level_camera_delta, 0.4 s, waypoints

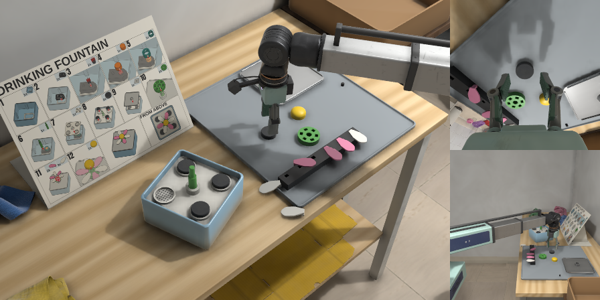R 115 1052 1105, 0 100 0, -18 0 98, 56. Base. Camera 1109, 0 72 69, 100 0 0

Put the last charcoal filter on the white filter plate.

R499527499501500499500 B500500500
